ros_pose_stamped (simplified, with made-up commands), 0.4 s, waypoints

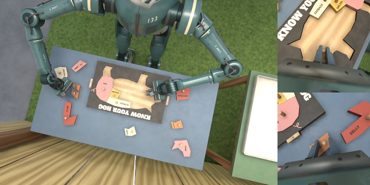R 501 -318 31, 20 45 -87, 92 -39 1, 31. L 396 129 43, 20 -51 -83, -93 -36 0, 11. Base. Camera 500 84 1245, -8 -1 -100, -23 97 1
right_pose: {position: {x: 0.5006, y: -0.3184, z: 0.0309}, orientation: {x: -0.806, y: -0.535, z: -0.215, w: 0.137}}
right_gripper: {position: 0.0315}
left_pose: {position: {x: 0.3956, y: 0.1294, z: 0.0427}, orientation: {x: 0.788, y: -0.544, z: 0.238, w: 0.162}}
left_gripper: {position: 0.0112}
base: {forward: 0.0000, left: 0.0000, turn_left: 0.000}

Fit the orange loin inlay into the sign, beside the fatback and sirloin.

right_pose: {position: {x: 0.5005, y: -0.3182, z: 0.0299}, orientation: {x: -0.806, y: -0.535, z: -0.215, w: 0.137}}
right_gripper: {position: 0.0065}
left_pose: {position: {x: 0.3933, y: 0.1301, z: 0.0395}, orientation: {x: 0.788, y: -0.544, z: 0.238, w: 0.162}}
left_gripper: {position: 0.0057}
base: {forward: -0.0001, left: 0.0001, turn_left: 0.000}
